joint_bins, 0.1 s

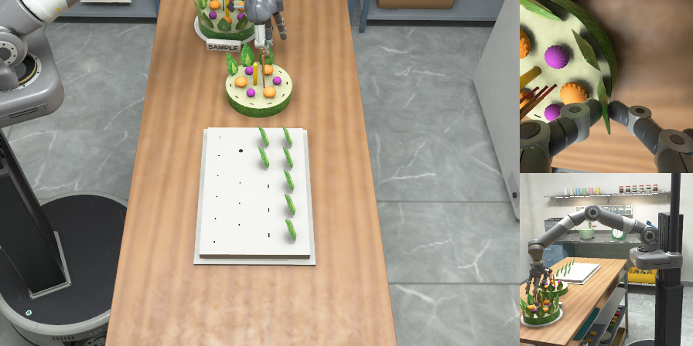R joints -2 60 12 63 -52 73 -49, 768 19 91, 3 -29 -96, 61 77 -21, 3, tips 0 -16 175, 30 97 176, 0 11 178, -30 97 176. Torso joints 868. Base. Camera 183 -1234 1293, 25 55 -80, 92 -40 1

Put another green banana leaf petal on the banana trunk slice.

128 128 128 128 128 128 128 11 128 126 128 128 128 128 128 131 129 128 128 128 128 128 128 128
